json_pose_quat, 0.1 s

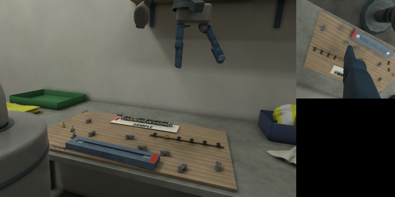R 249 -444 323, -1 1 -100, 0 100 1, 90. Base. Camera -299 -430 345, 97 13 -22, 14 -99 5
{"arm": {"position": [0.249, -0.444, 0.323], "rotation": [0.003, 0.000, -1.000, -0.003], "gripper": 0.090}, "base": [0.000, 0.000, 0.000]}

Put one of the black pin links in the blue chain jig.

{"arm": {"position": [0.245, -0.440, 0.325], "rotation": [0.001, 0.000, -1.000, 0.000]}, "base": [-0.025, 0.024, 0.000]}
